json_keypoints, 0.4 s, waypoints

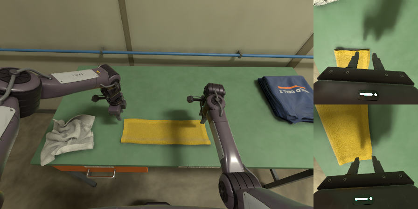R 573 -239 880, 3 -1 -100, 100 -5 3, 39. L 593 191 880, 3 0 -100, 100 -5 3, 39. Base. Head 0 52. Camera 140 -4 1558, 61 0 -79, 0 -100 0
{"right": {"points": [569.3, -238.1, 999.7, 543.2, -237.5, 878.9, 602.3, -240.2, 880.6]}, "left": {"points": [589.2, 191.0, 1000.4, 622.3, 189.7, 881.3, 563.2, 192.5, 879.5]}, "base": [0.0, 0.0, 0.000], "head": [0.000, 0.907]}

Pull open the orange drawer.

{"right": {"points": [566.7, -236.0, 1001.6, 540.9, -235.6, 880.7, 600.0, -238.3, 882.6]}, "left": {"points": [586.2, 193.2, 1001.3, 619.7, 191.6, 882.4, 560.6, 194.4, 880.4]}, "base": [-89.6, 55.9, -0.007]}
